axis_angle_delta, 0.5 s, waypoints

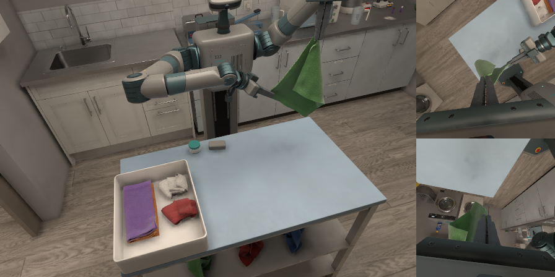R 459 78 1125, -14 79 -60, -99 -14 4, 3. L 534 210 1382, 0 0 -100, -44 -90 0, 4. Base. Camera 1363 -393 1761, -74 15 -66, 26 96 -7

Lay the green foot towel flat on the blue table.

right position: 0.2 -6.5 2.5; rotation: -0.97 -0.14 -0.21 17.2; gripper: 0.0
left position: -1.4 2.5 -3.5; rotation: 0.00 0.06 1.00 36.4; gripper: 0.6
base: 0.0 0.0 0.0
